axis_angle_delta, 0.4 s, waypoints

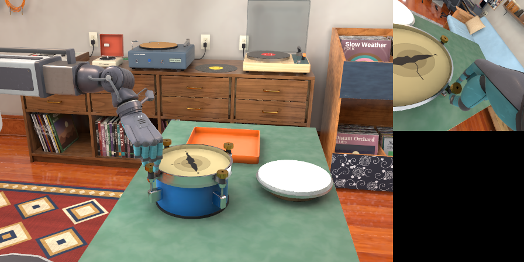R 575 -391 142, 0 2 -100, 44 -90 -2, 11, tips 16 24 122, 16 69 122, 7 33 72, -8 29 67, -17 31 58. Base. Camera 444 -1351 592, 24 91 -35, 97 -25 0

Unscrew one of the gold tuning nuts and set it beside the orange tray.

position: -0.1 -0.1 0.0; rotation: -0.02 0.02 -1.00 44.7; gripper: 1.3; thumb: 0.0 -0.1 0.0; index: 0.0 0.0 0.0; middle: 0.0 0.1 0.4; ring: 0.0 0.1 0.4; little: 0.0 0.0 0.3
base: 0.0 0.0 0.0
